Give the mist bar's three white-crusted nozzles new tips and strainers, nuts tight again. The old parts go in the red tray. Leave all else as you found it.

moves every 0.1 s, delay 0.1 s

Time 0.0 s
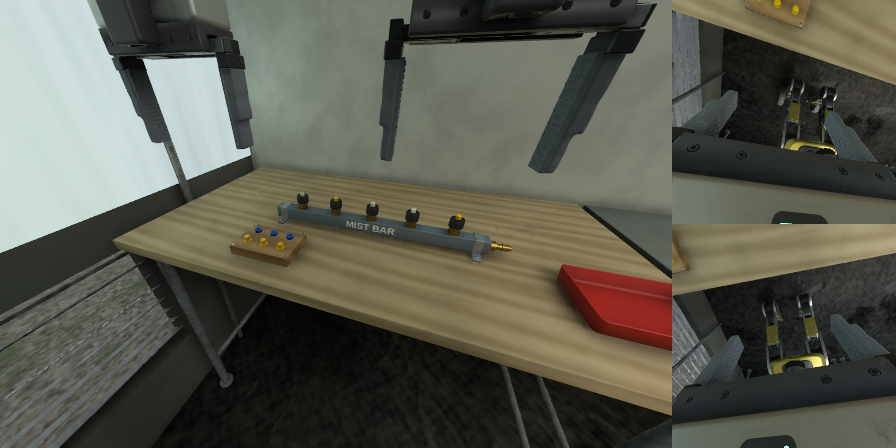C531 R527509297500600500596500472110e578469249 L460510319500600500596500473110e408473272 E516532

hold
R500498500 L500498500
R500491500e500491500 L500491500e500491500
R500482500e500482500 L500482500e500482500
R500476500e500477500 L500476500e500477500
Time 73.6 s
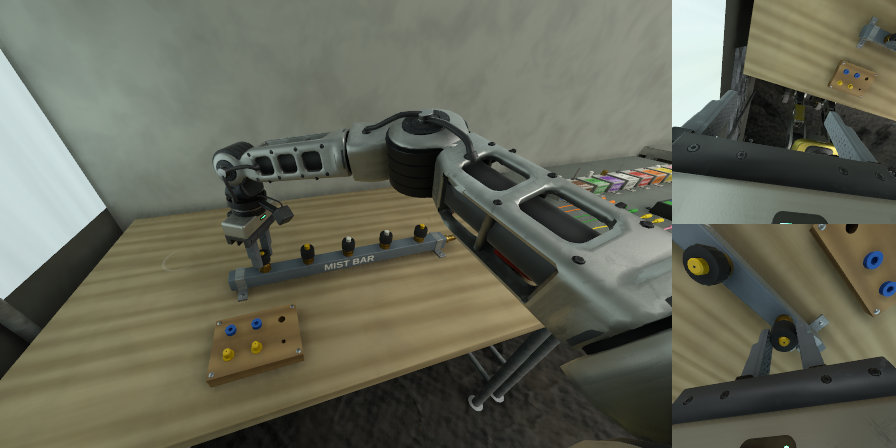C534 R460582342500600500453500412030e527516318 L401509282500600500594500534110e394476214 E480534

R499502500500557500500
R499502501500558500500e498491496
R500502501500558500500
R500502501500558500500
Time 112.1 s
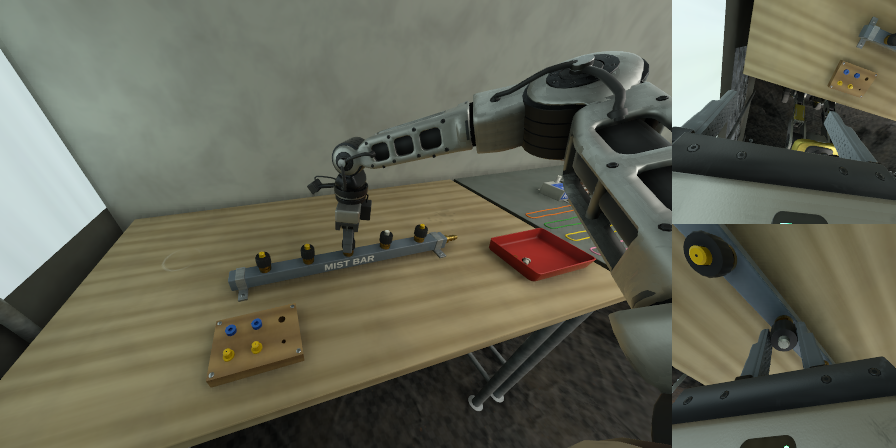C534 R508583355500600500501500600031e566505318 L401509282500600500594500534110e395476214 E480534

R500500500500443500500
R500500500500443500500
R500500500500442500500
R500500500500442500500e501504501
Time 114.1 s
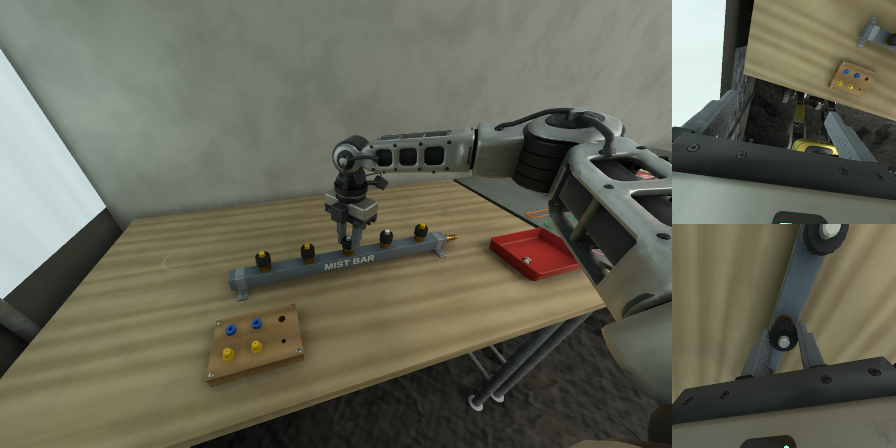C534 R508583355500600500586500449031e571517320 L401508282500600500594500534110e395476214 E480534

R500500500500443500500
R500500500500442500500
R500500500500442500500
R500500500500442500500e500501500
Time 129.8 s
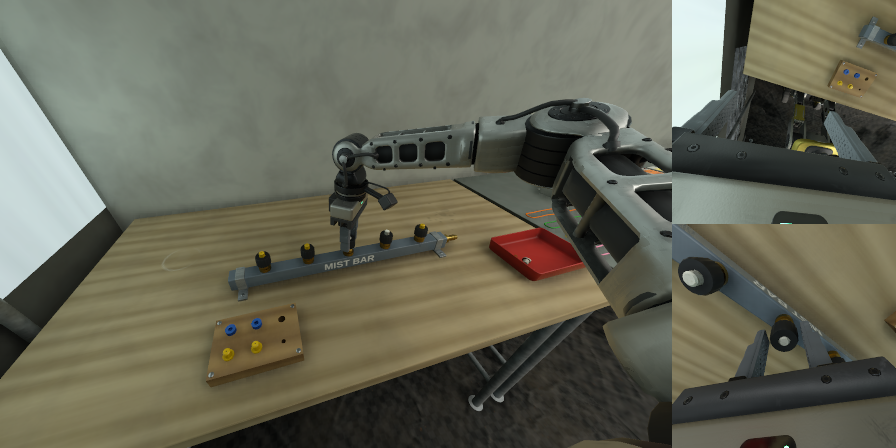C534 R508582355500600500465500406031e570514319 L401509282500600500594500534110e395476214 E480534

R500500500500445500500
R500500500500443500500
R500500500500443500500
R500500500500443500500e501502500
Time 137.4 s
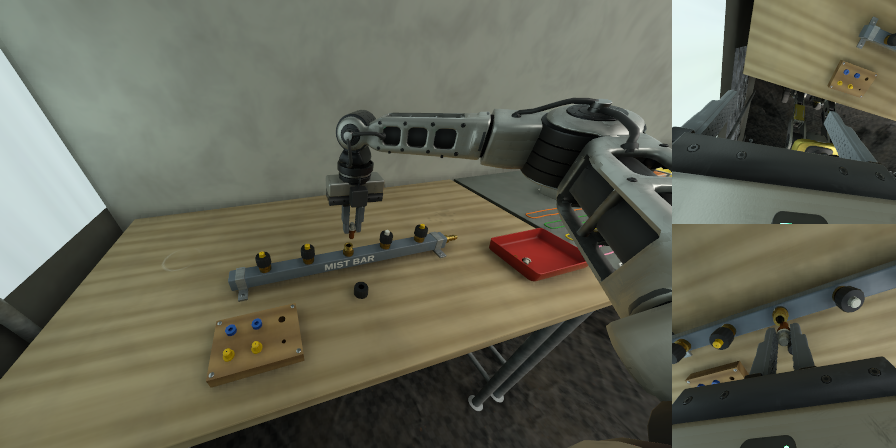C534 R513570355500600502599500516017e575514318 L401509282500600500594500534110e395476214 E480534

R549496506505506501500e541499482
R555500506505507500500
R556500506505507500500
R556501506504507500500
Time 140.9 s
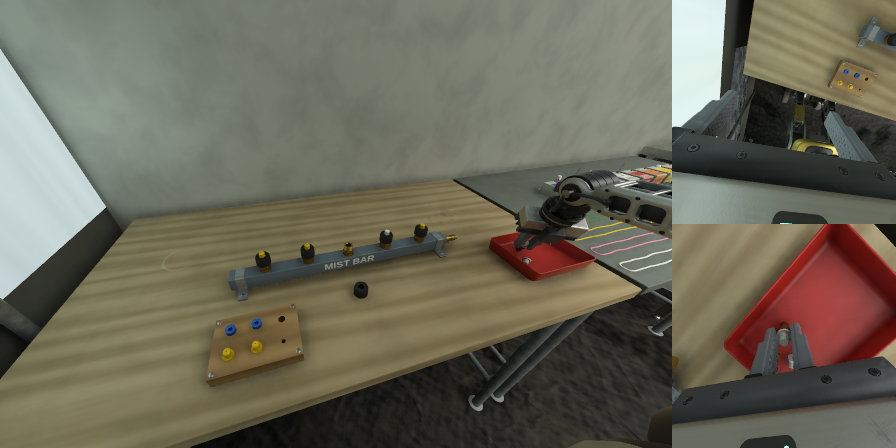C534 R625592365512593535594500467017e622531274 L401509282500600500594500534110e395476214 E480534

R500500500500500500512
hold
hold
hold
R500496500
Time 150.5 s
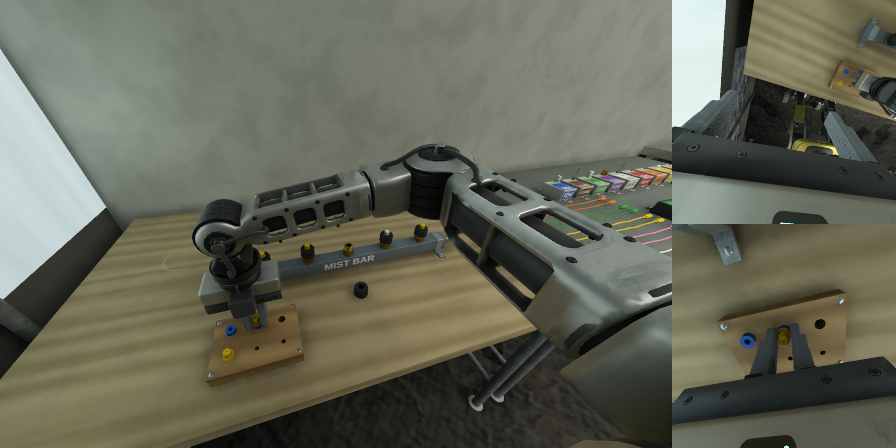C534 R464591309500600500596500527017e534526321 L401509282500600500594500534110e395476214 E480534

R500478500
R501478501
R506477506
R513477514
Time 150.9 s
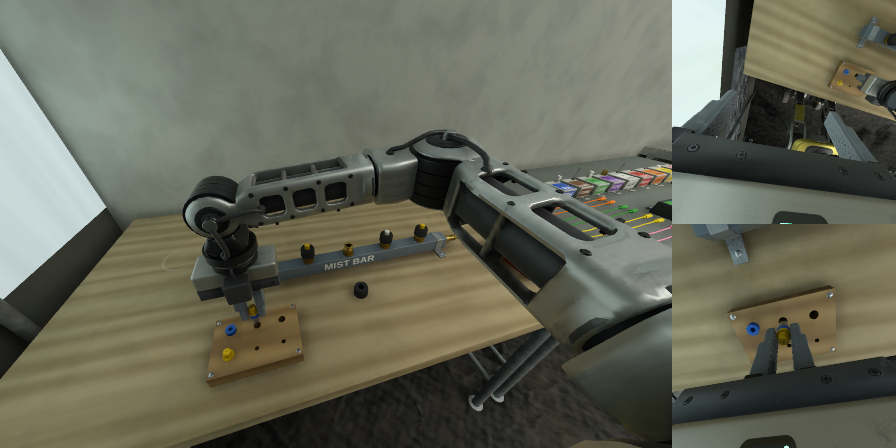C534 R465582310500600500596500527017e536521321 L401509282500600500594500534110e395476214 E480534

R524480525
R533484534
R538486538
R538486539
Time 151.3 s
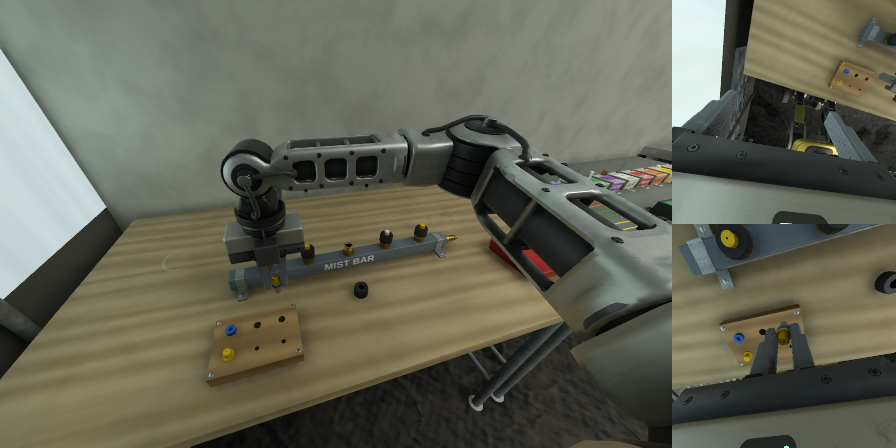C534 R477574323500600500596500527017e550519323 L401509282500600500594500534110e395476214 E480534

R537486539
R537488539e529495497
R538493539e528497496
R538500539e526501496
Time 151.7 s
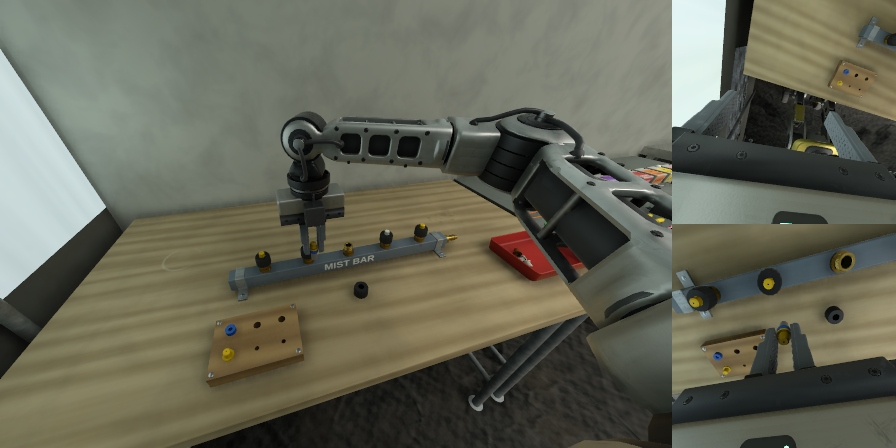C534 R493569340500600500596501527017e563517321 L401508282500600500594500534110e395476214 E480534

R537506538
R533509535
R523511524
R513511514
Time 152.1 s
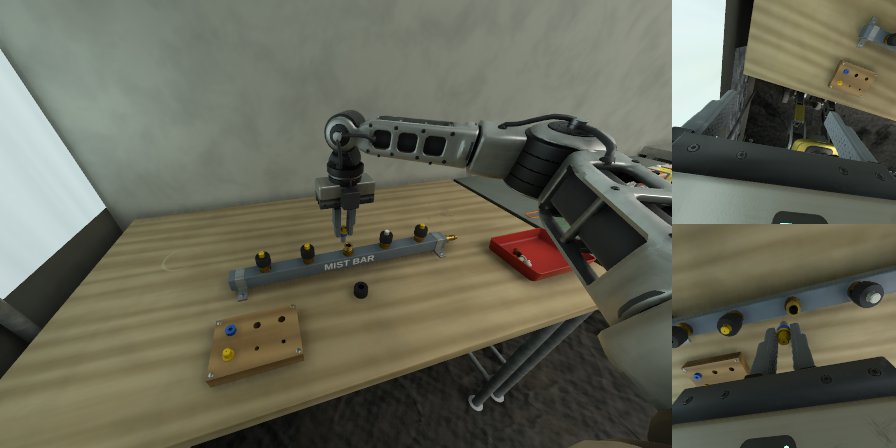C534 R507573353500600500596500527017e571520320 L401509282500600500594500534110e394476214 E480534

R505508506
hold
hold
hold
hold
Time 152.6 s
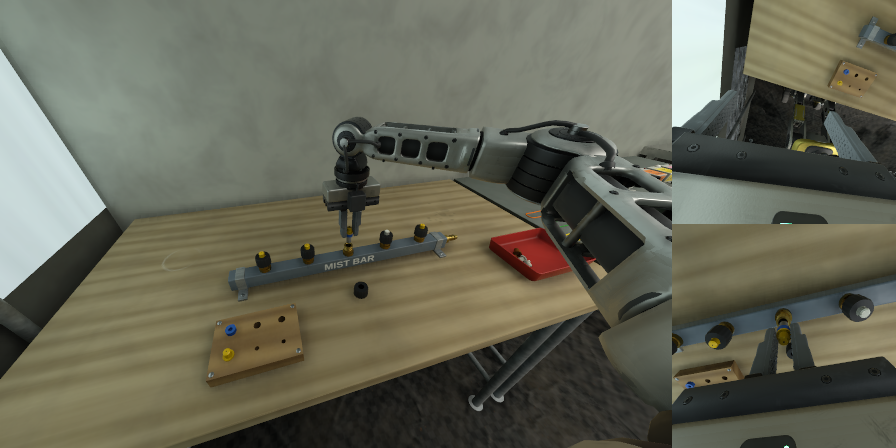C534 R508575355500600500596500527017e571521320 L401509282500600500594500534110e395476214 E480534

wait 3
R499501499
R499503499
R500505499
R501506500
R501506500
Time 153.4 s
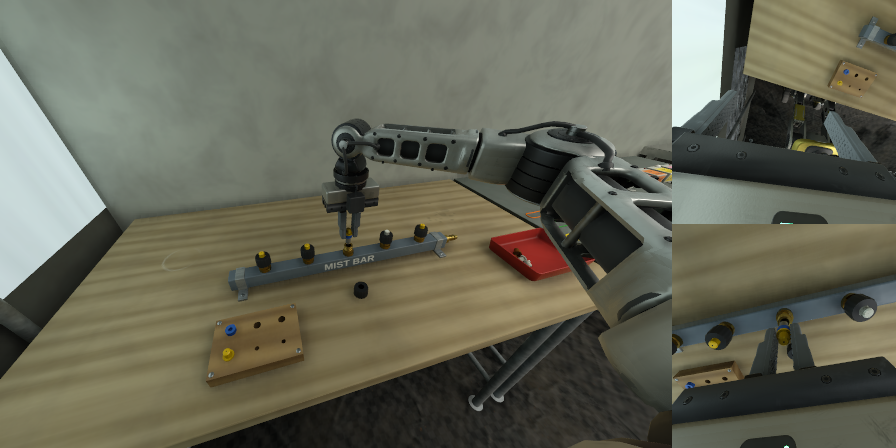C534 R508576355500600500596500527017e571522320 L401509282500600500594500534110e395476214 E480534

R500506500
R500506500
R500506500
R500506500
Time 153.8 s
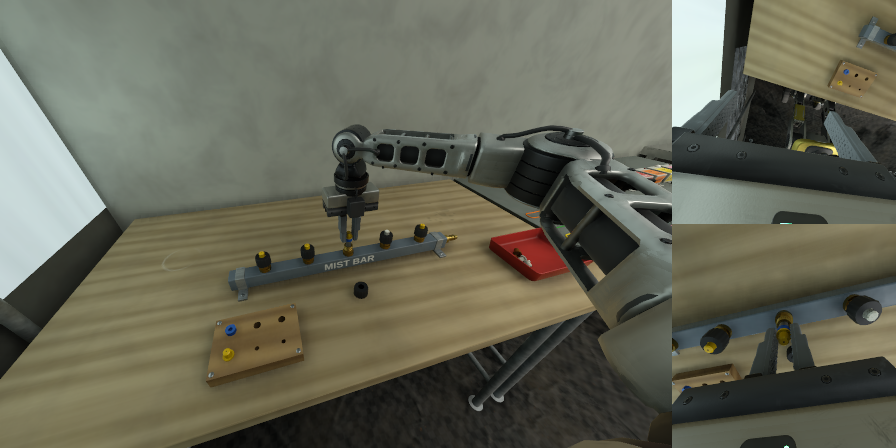C534 R508579355500600500596500527017e571523320 L401509282500600500594500534110e395476214 E480534

R500506500
R500505500
R500505500
R500504500
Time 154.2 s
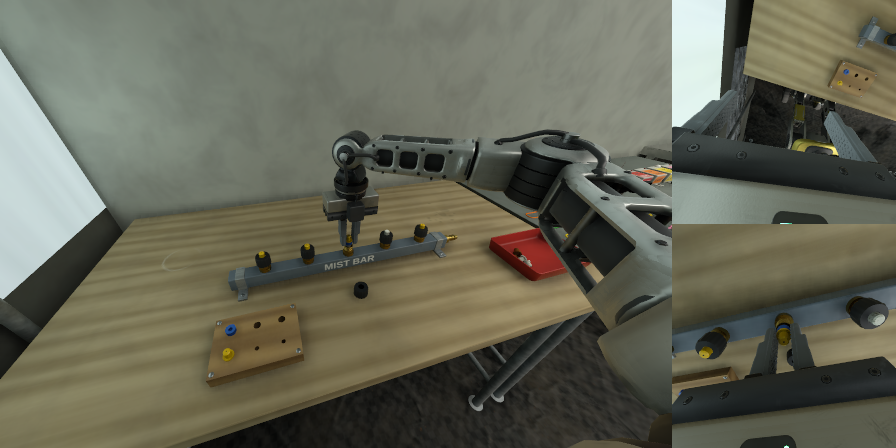C534 R508581355500600500596500527017e572524320 L401509282500600500594500534110e395476214 E480534

hold
hold
hold
R500500500500500500515
hold
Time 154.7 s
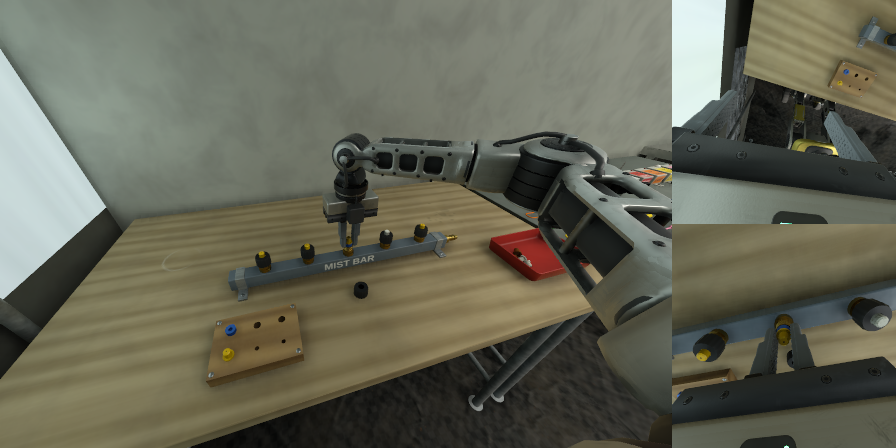C534 R508582355500600500596500527017e572524320 L401509282500600500594500534110e395476214 E480534

hold
hold
R500497500500499500500
R500491500500497500500
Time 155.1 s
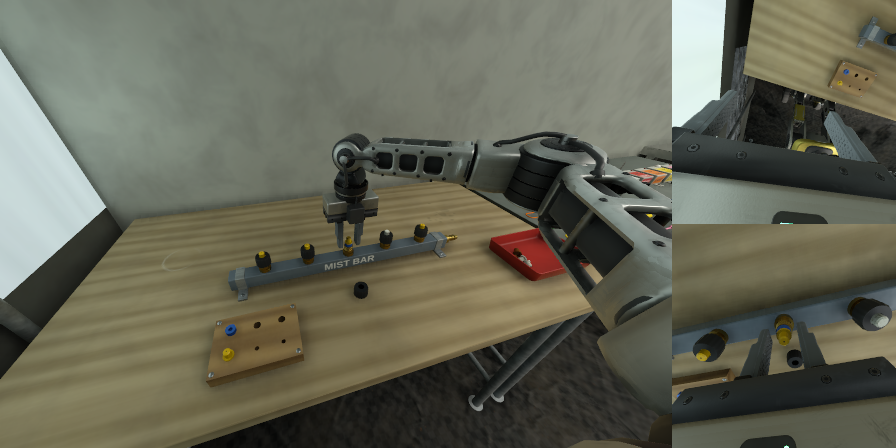C534 R508582355500600500596500527032e572524320 L401509282500600500594500534110e395476214 E480534

R500484500500495500500
R500479500500494500500
R501481494500491500516
R504488483500487500500
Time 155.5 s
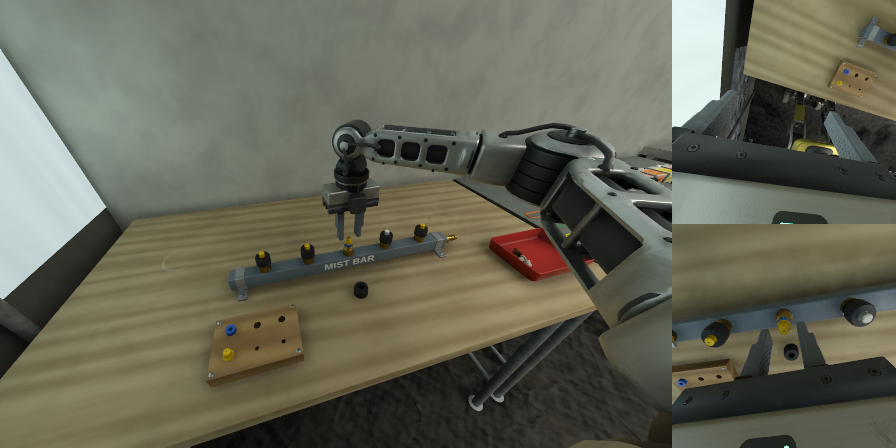C534 R508574354500600500593500536032e572521320 L401509282500600500594500534110e395476214 E480534

R508501472500485500500
R511517464500484500500
R511530461500484500500
R510535464500484500500e519512493
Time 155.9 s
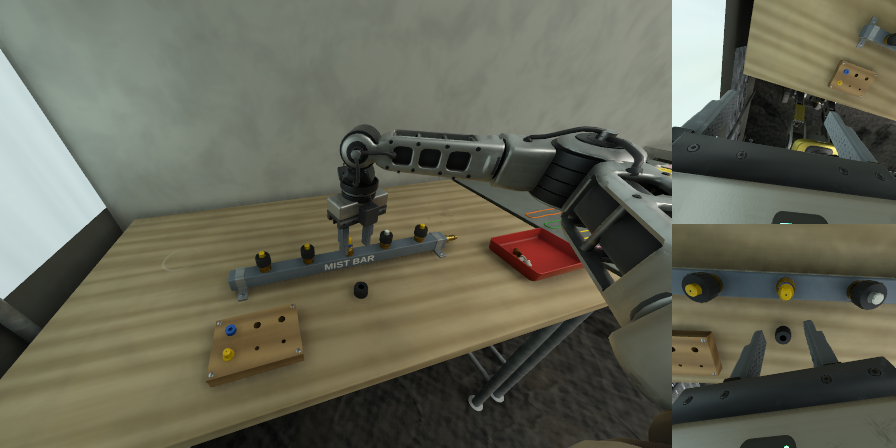C534 R512580340500600501582500557048e581524317 L401509282500600500594500534110e395476214 E480534

R508532473499486500500e512508495
R505526484499490500500e505509498
R502516493500494500500e503508499
R500507498e500504500
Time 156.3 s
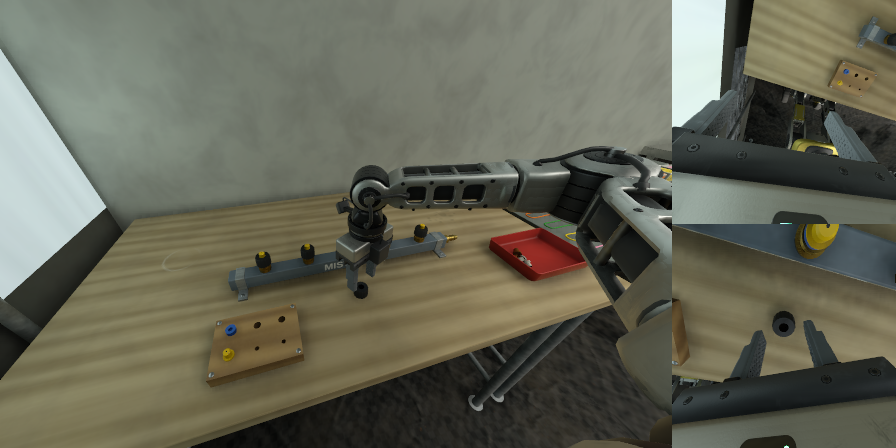C534 R514591332500600500573500569048e584528316 L401509282500600500594500534110e394477213 E480534

Re500501500
hold
hold
hold
R500507501
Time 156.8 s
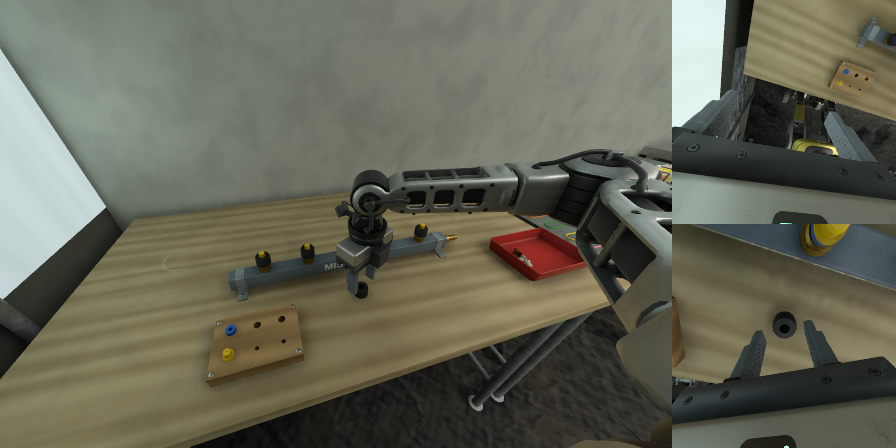C534 R514591332500600500572500569048e584528316 L401509282500600500594500534110e395476214 E480534

R500513501
R501516500
R501514499
R500510500
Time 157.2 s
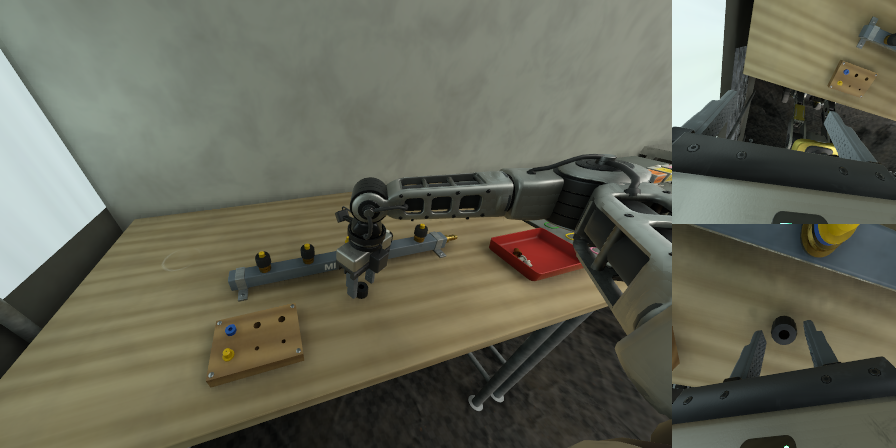C534 R514596332500600500572500569048e584530316 L401509282500600500594500534110e395476214 E480534

R500505500
hold
hold
R500500500500500500473
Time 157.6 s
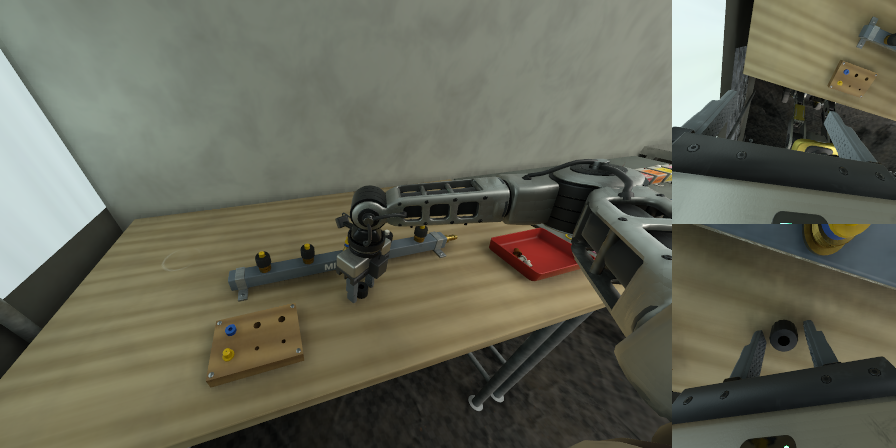C534 R514598332500600500572500569048e584531316 L401509282500600500594500534110e395476214 E480534

hold
hold
hold
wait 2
R500492500500499500500
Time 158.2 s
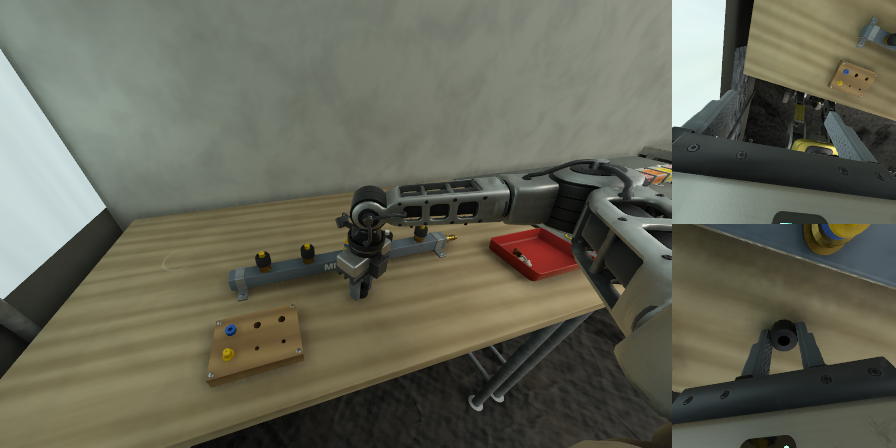C534 R514598332500600500572500569031e584531316 L401509282500600500594500534110e395476214 E480534

R500483501
R498472507500497500500
R496464515500496500500
R493459525499495500500
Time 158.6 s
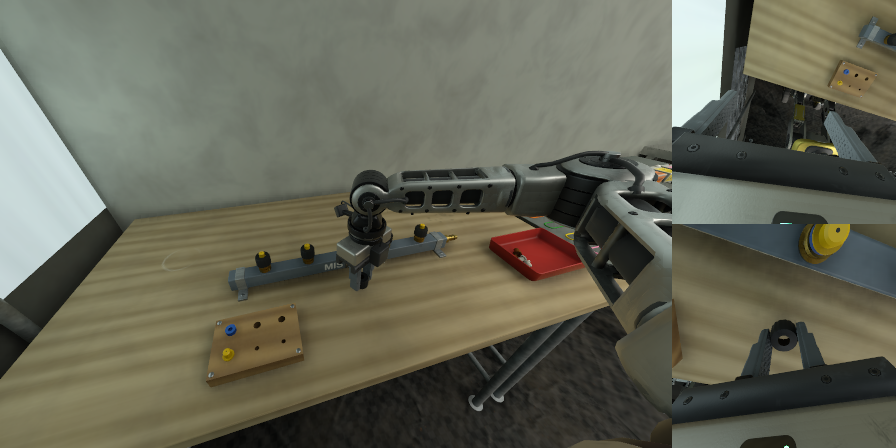C534 R514587335500600500570500572031e583527316 L401509282500600500594500534110e395476214 E480534

R491461532500495500500e483482506
R489469537500495500500e479485507
R489479538500495500500e475490508
R491492530500496500500
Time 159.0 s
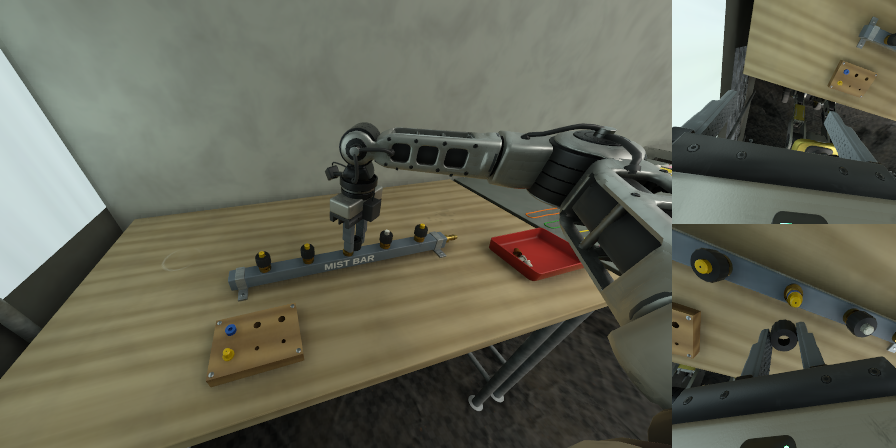C534 R510574350500600499564501577031e575521319 L401508282500600500594500534110e395476214 E480534

R494502519501497500500
R498505508
hold
hold
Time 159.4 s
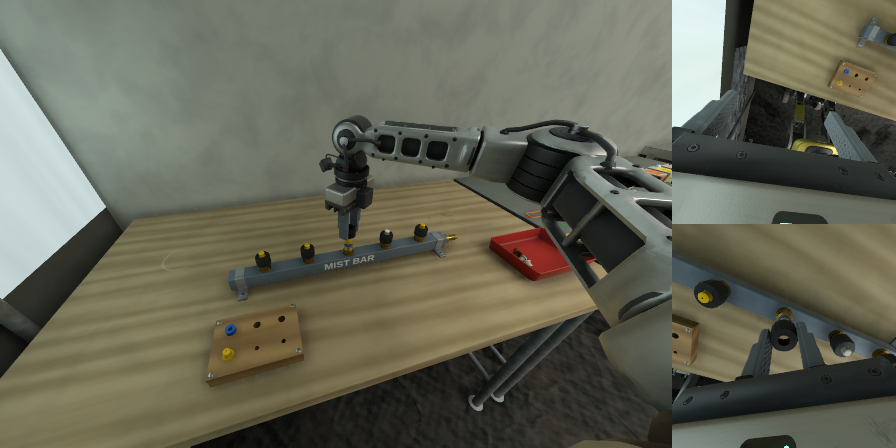C534 R508574355500600500562500579031e571521320 L401508282500600500594500534110e395476214 E480534

hold
hold
R500502500
R500504500
R500506500
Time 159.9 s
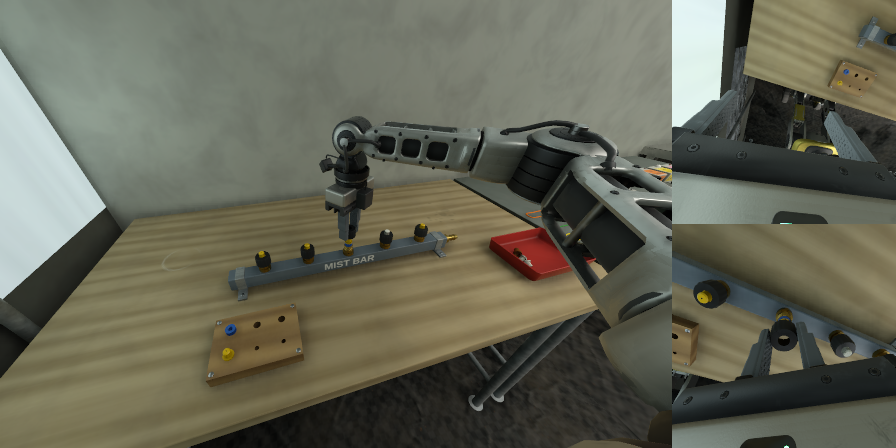C534 R508575355500600500562500578031e572521320 L401508282500600500594500534110e395476214 E480534

R500506500
R500506500
R500506500
R500507500
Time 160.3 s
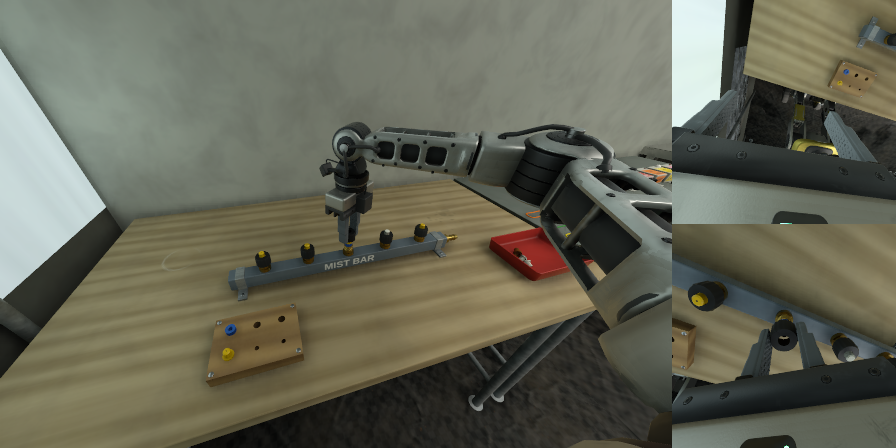C534 R508578355500600500562500578031e572522320 L401508282500600500594500534110e395476214 E480534

R500507500
R500506500
R500505500
R500506500
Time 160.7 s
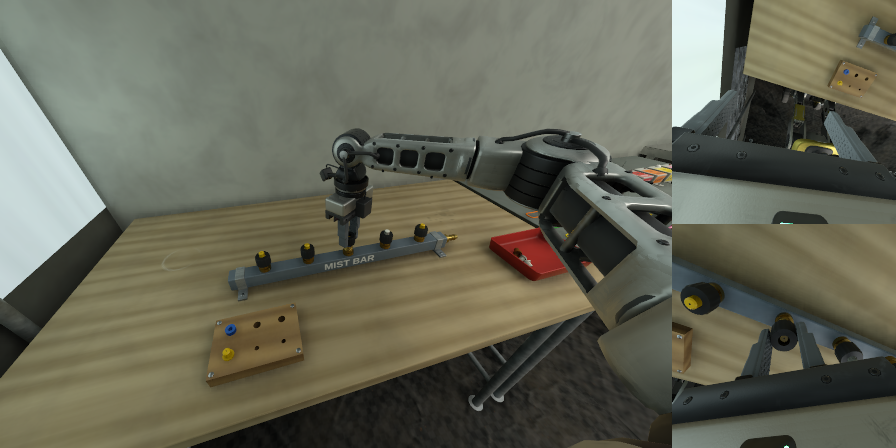C534 R508580355500600500562500578031e572524320 L401508282500600500594500534110e395476214 E480534

R500506500
hold
hold
R500501500500523500500
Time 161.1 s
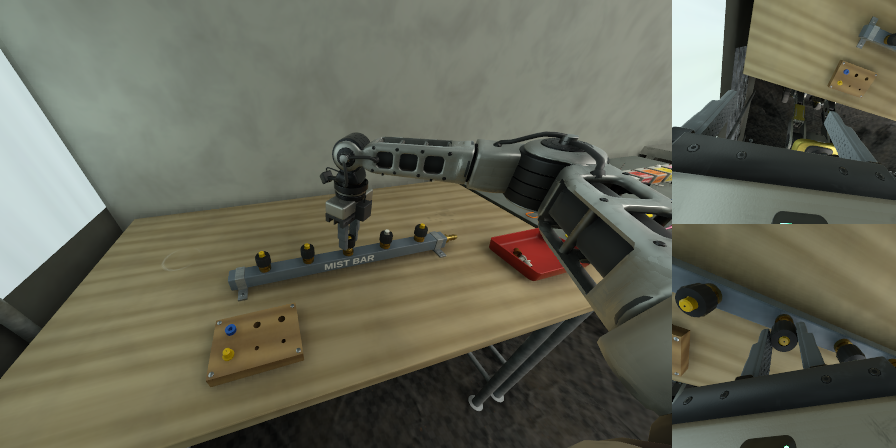C534 R508582355500600500562500578031e572524321 L401508282500600500594500534110e395476214 E480534

R500501500500547500500
R500501500500557500500
R500501500500557500500
R500501500500557500500e499496500
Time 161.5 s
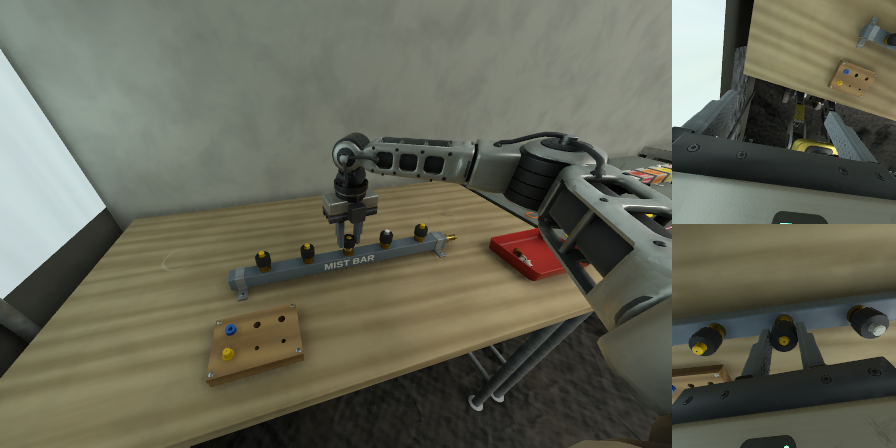C534 R508582355500600500599500516031e572524320 L401508282500600500594500534110e395476214 E480534

R500501500500558500500
R500501500500558500500
R500501500500557500500
R500501500500557500500
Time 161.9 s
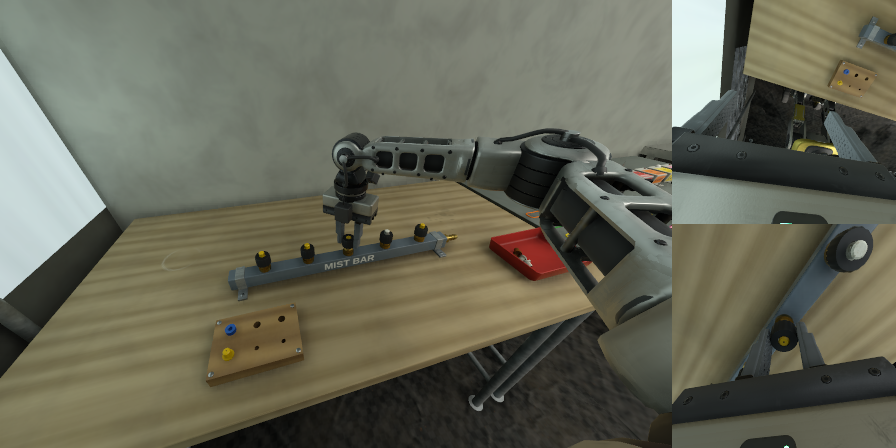C534 R508582355500600500578500437031e571523320 L401508282500600500594500534110e395476214 E480534

R500501500500558500500
R499501500500558501500e500497500
R499501500500557501500
R499501500500557500500
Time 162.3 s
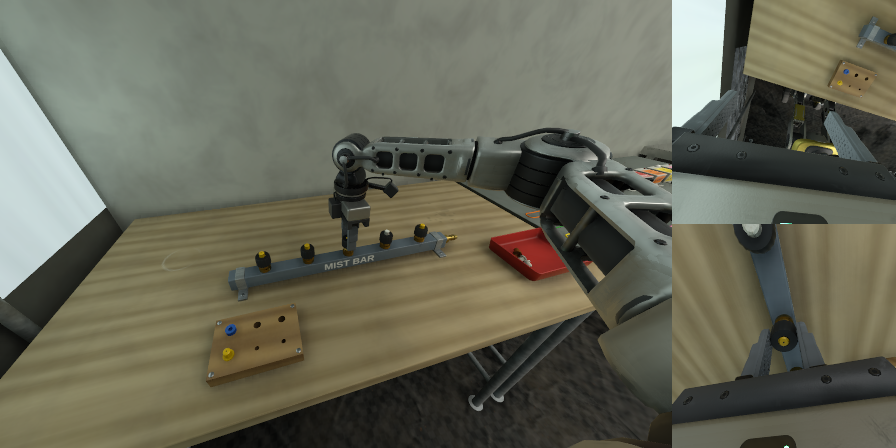C534 R508582355500600500506500400031e571523320 L401509282500600500594500534110e394476214 E480534

R499501500500558500500
R499501500500558501500
R499501501500557501500e501496499
R500501501500557500500
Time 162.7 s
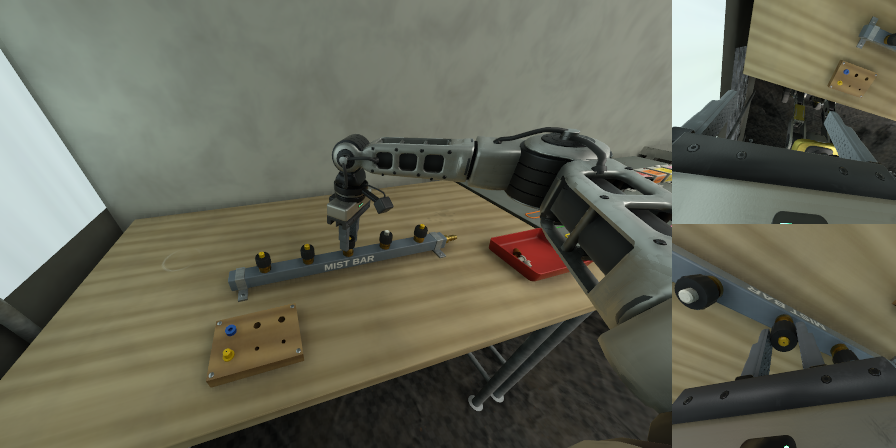C534 R508582355500600500430500429031e571522320 L401509282500600500594500534110e394476214 E480534

R500501501500558500500
R500501501500558500500
R500501501500557500500
R500501501500557500500
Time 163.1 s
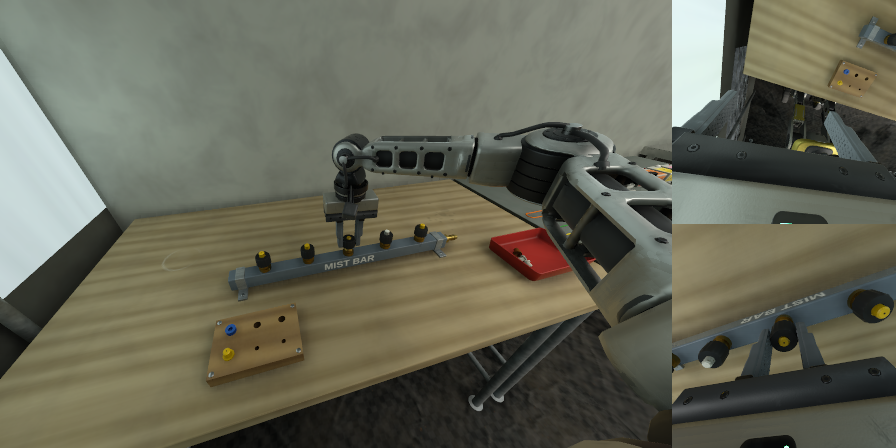C534 R508582355500600500400500504031e571521320 L401508282500600500594500534110e395476214 E480534

R500501501500558500500e498494500
R500501501500558500500
R500501501500558500500
R500501501500557500500
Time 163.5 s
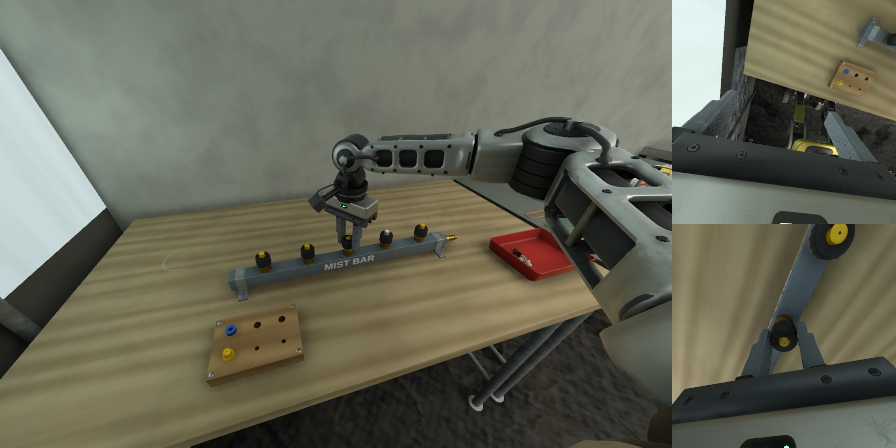C534 R508582355500600500437500577031e571519320 L401509282500600500594500534110e395476214 E480534

R500501501500557500500
R500501501500558500500
R500501501500554500500
R500501500500534500500
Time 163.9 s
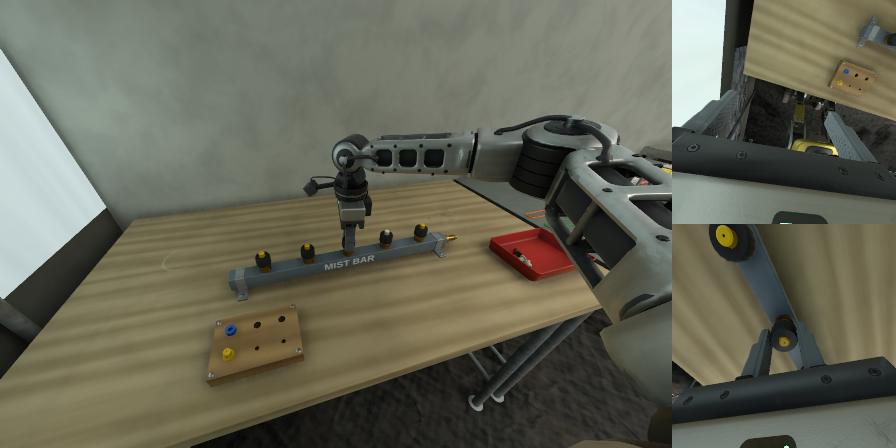C534 R508582355500600500513500599031e571519320 L401509282500600500594500534110e395476214 E480534

R500501500500513500500
hold
hold
R500501500500498500510
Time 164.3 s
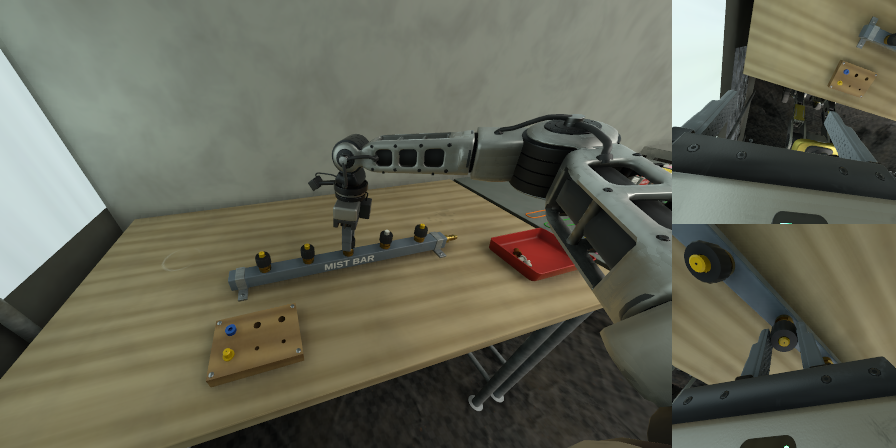C534 R508582355500600500525500597031e571518320 L401509282500600500594500534110e395476214 E480534

R500501500500493500500
R500501500500476500500
R500500500500457500500e500500500
R500500500500447500500
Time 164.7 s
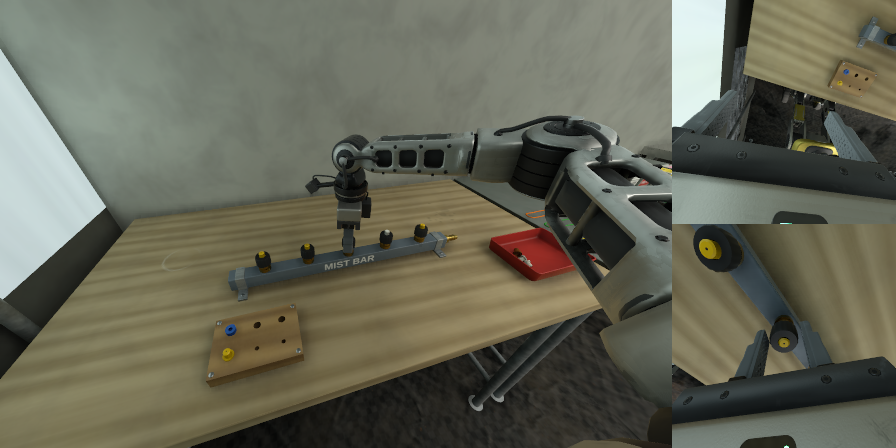C534 R508583355500600500491500600041e571519320 L401509282500600500594500534110e395476214 E480534

R500500500500444500500
R500500500500443500500
R500500500500443500500
R500500500500443500500
